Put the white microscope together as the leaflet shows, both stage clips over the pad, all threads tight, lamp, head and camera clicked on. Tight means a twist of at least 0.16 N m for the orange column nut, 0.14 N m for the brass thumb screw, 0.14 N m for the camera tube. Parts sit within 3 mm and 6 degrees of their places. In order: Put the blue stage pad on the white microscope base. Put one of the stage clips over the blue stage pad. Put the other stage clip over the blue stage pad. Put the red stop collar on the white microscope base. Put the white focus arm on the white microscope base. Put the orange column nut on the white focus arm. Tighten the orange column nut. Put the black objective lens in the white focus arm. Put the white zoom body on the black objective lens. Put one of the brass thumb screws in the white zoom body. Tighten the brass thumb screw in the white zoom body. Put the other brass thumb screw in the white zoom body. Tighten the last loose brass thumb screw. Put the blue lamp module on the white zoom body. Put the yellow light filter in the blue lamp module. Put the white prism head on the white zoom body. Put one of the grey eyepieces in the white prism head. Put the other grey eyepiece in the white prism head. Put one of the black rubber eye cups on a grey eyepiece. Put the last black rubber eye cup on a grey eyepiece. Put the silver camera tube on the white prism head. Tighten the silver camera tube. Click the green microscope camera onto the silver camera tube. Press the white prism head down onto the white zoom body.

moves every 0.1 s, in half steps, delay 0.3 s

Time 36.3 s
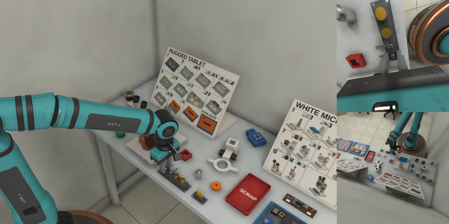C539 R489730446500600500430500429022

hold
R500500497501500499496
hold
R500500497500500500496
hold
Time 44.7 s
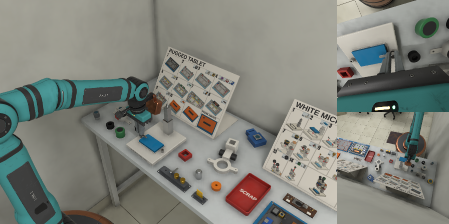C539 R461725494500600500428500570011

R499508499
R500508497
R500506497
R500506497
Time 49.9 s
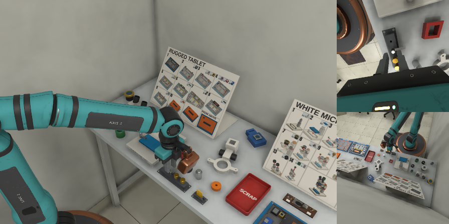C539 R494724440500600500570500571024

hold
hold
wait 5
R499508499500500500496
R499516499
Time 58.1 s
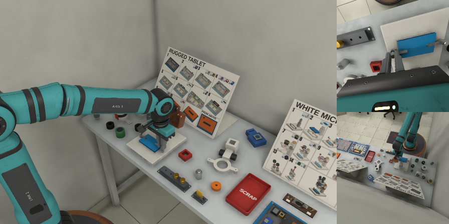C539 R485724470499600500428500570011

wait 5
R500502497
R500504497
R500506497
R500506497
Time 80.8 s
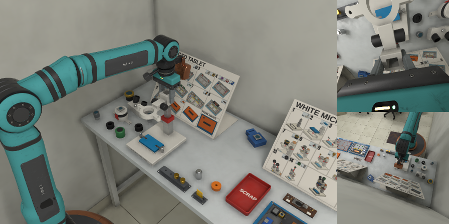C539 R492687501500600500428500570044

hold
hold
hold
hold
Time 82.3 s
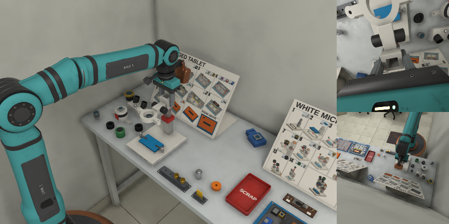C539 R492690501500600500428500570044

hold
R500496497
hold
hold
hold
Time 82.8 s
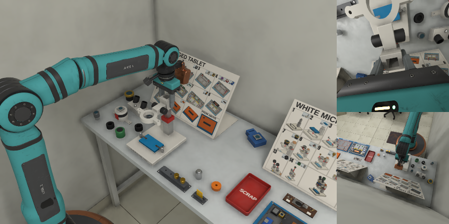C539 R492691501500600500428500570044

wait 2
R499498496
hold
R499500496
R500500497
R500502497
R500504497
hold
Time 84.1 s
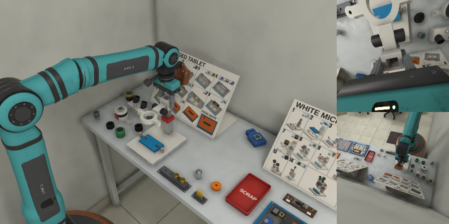C539 R492692501500600500428500570044

R500506497
R499516496
R499524496
R499528496
R499528496
R499528496
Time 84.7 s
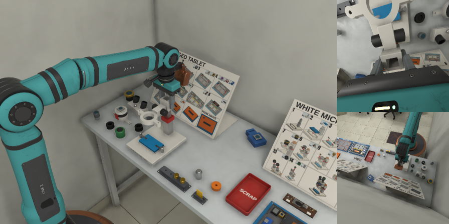C539 R492693501500600500428500570044

R499528496
R499528496
R499524496
R499520496
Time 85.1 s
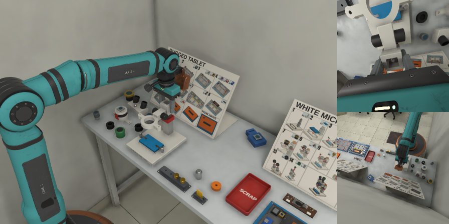C539 R492699501500600500428500570044

hold
R500504494
hold
hold
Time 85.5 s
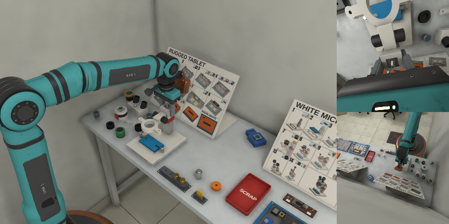C539 R492703501500600500428500570044

hold
R499502496500500500518
hold
hold
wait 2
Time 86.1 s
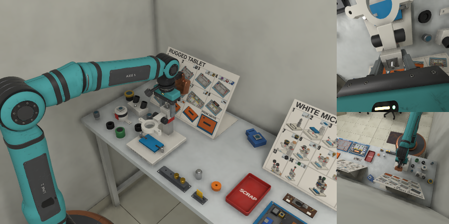C539 R492704501500600500428500570057

R500482497
R500464497
R501440499
R501424499
R501420496
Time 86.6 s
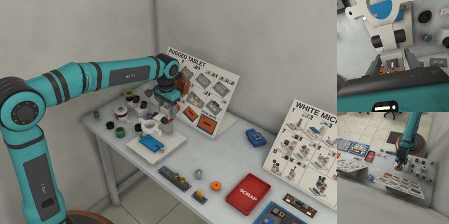C539 R492704501500600500428500570062

R503424492500496500490
R510442479500490500500
R518462464499484501500
R529482446500476500500
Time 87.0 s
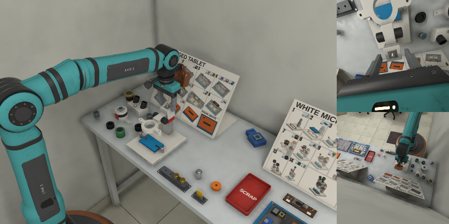C539 R492691501500600500428500570062

R535496434500470500500
R541504424500464500500
R543506417500460500500
R545506414500456500500
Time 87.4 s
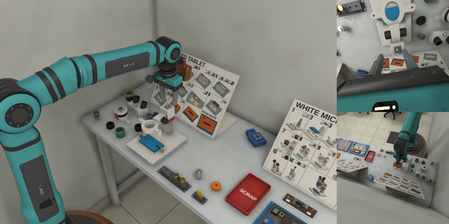C539 R495685495500600500422500562052

R547506411500456500500
R547510411500456500500
R545512413500456500500
R545516418500456500500
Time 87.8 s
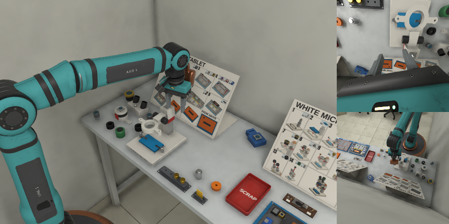C539 R502686484500600500411500545052

R545520423500456500500
R544528429498458498500
R540534431498458498500
R538540432498458500500
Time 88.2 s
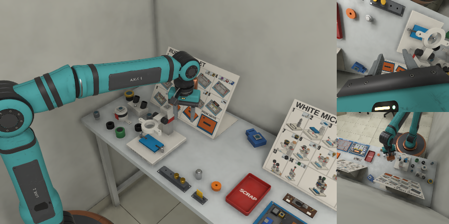C539 R510688468500600501402500518052

R536542433500456500500
R536542437500456500500
R536540439500456500500
R536542439500456500500
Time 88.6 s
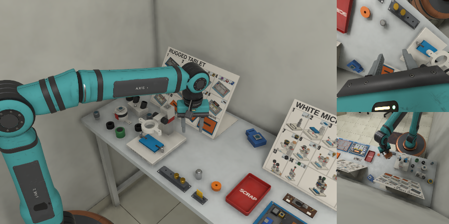C539 R517694457500600500400500493052

R537544439500458500500
R537542438500458500500
R537540439501458498500
R538540438501456498500
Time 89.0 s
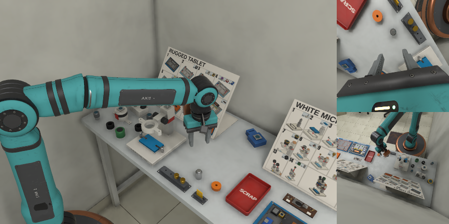C539 R523701448499600500405500468052

R538542436498456499500
R538546437498458499500
R537550440498460499500
R530560450500466500500
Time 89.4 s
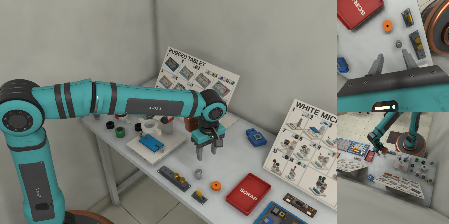C539 R528707439500600501414500448052

R522572463500474500500
R514574477500484500500
R507568487
R503548492
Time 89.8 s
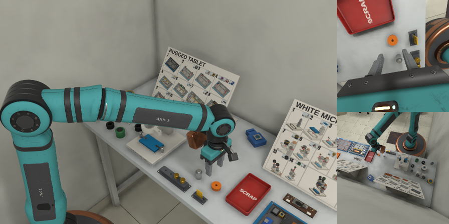C539 R535715430500600500429500430052

R500534494
R499520496
R500510497
hold
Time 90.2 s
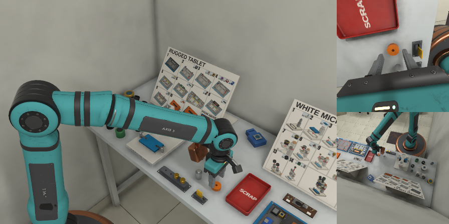C539 R536727427500600500434500425052

R502502496
hold
hold
R499500498
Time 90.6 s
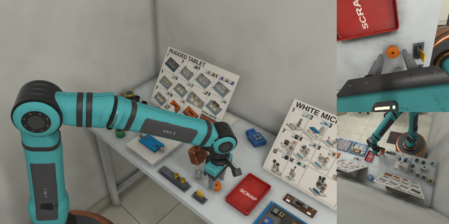C539 R536729427500600500434500425052

R499500498
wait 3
R500506497500498500492
R500514494
R502520496
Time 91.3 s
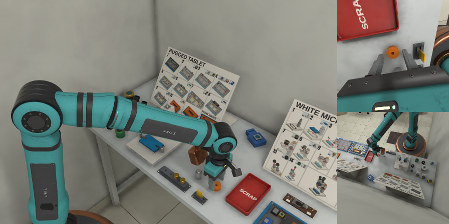C539 R536729427500600500434500425052

R500520497
R500518497
R500516497
R500512497
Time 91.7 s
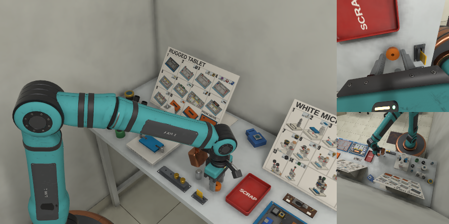C539 R537732426500600500435500424044

hold
hold
hold
R500500497500498500497
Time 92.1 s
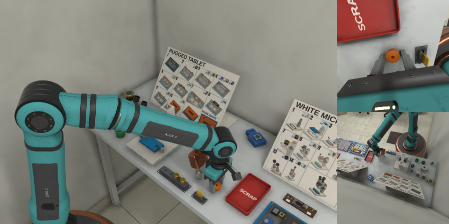C539 R537734426500600500435500424044

hold
hold
hold
hold
R499500498500500500497
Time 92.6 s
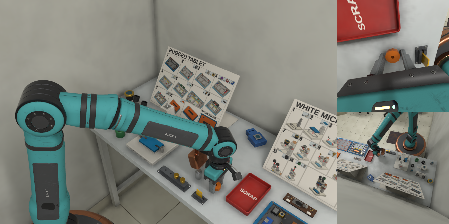C539 R537734426500600500435500424044

hold
R499500498500500500497
hold
R500500497500500500497
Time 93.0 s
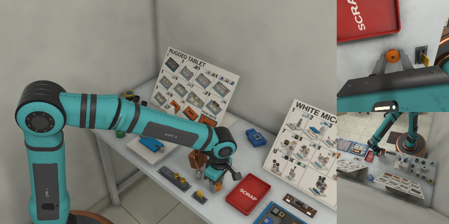C539 R537734426500600500435500424038

hold
hold
R500500497503500500497
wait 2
R500500497500500500500
hold
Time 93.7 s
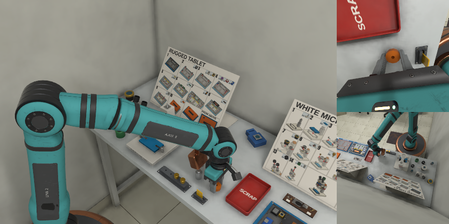C539 R537734426500600500435500424036

hold
R500484497
R500464497
R500436497
R500414500
R492398512500496500500
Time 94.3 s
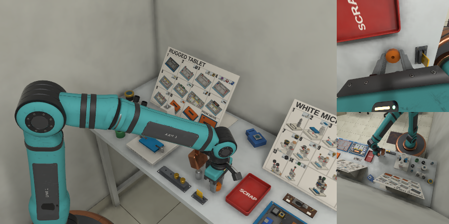C539 R537732426500600500435500424036

R482388528500488500500
R466394550500480500500
R453404566500474500500
R445418580500468500500
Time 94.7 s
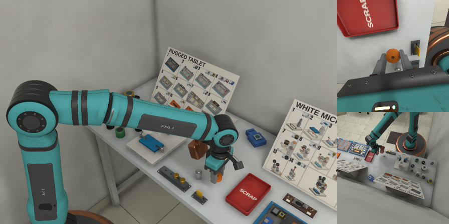C539 R536719427500600500436500423036

R442426587500466500500
R439428591500464500500
R438426593501464502500
R437426594501462502500
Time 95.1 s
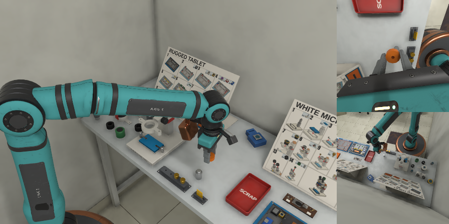C539 R529703439500600500449500414036

R440430596501462502500
R440438597503460501500
R440448596503458501500
R441462595502456501500
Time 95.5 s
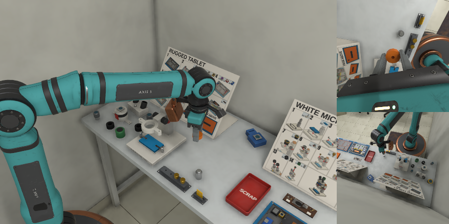C539 R517690457500600499470499404036

R444478592500456502500
R447492591500456500500
R449500591502456500500
R450502590502456500500
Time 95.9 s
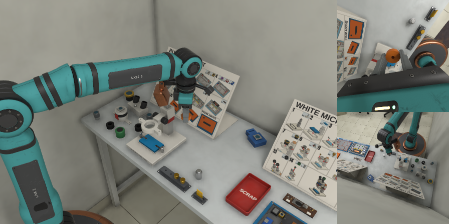C539 R508682473500600499494499400036

R450502587502456502500
R455500579502460502500
R460498568502464502500
R465498555502470501500
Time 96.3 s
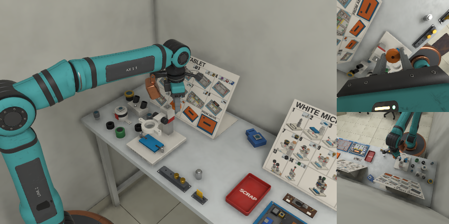C539 R500682486501600499517499401036

R472502543502476501500
R480514531500484500500
R490526520500490500500
R494530508
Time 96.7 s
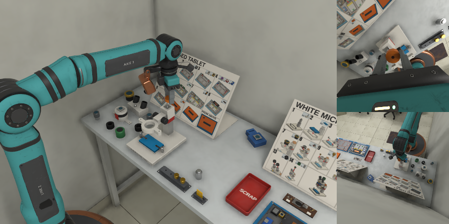C539 R493682498500600500538500407036

R497526501
R499516497
R499508497502500501500
R501504498
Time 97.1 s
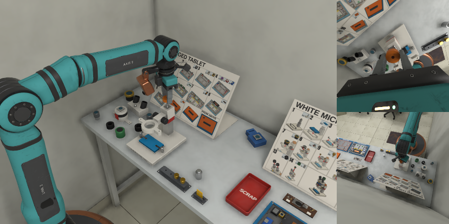C539 R492687501500600499542499409036

hold
hold
hold
hold
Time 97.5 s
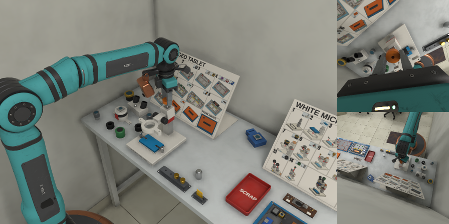C539 R492688501500600500542500409036

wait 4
R500500496
R500502496
R501504494
R500504496
R500504496
R499506497
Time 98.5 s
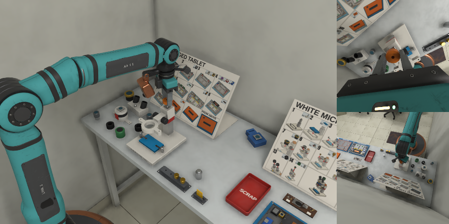C539 R492689501500600500542500409036

R499506497
R499508497
R500508496
R500508496
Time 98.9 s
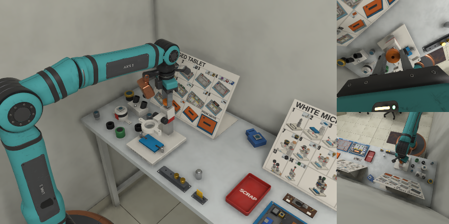C539 R492689501500600500542500409036

hold
hold
hold
hold
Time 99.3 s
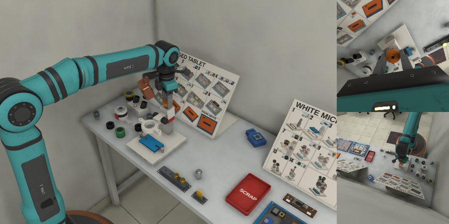C539 R492691501500600500542500409036

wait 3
R499500497
R499502497
R499504497
R499506497
R499506497
R499506497
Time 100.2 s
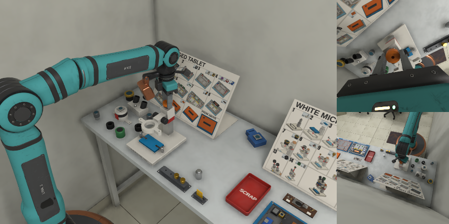C539 R492691501500600500542500409036

hold
hold
hold
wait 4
R500504496500516500500
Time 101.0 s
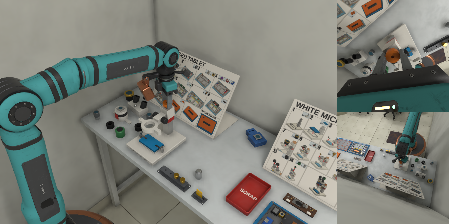C539 R492692501500600500542500409036

R499504497500536500500
R499504497500570500500
R499504497500598500500
R499504498500618500500
R498504498500628500500
R498502498500630500500
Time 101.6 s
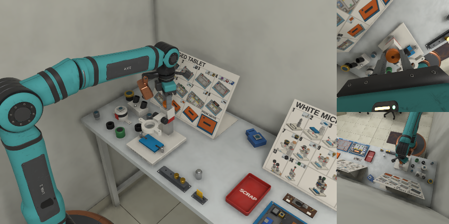C539 R492692501500600500519500402036

R500502498500630500500
R499502498500630500500
R500502497502630499500
R500502497501630499500
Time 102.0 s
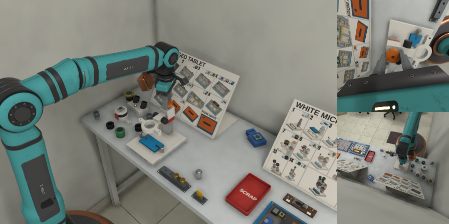C539 R492692501500600500458500409036

R499502497503630499500
R499502497502630501500
R500502498502630500500
R500502498500630500500
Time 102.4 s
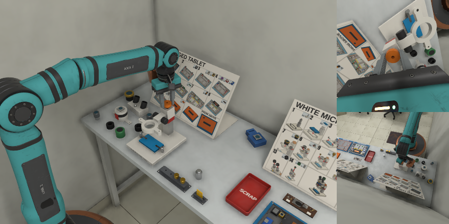C539 R492692501500600499408500462036

R500502498500630498500
R499502498499630498500
R501502497502630499500
R500502497502630499500
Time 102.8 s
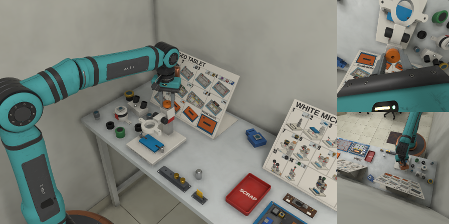C539 R492692501500600500410500543036

R500502497500630500500
R501502498500630500500
R501502498500630500500
R500502498500630500500
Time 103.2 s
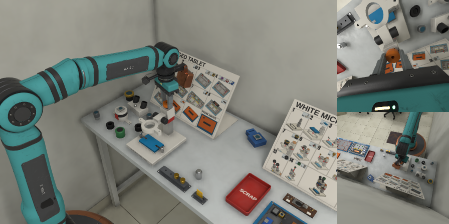C539 R492692501500600500454500589036

R500502498500630500500
R501500498500630500500
R501500497500630500500
R500500497500630500500
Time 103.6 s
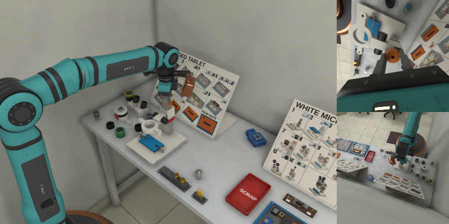C539 R492692501500600500526500597036

R500500497500630500500
R500500496500628500500
R501500496500624500500
R501500496500604500500
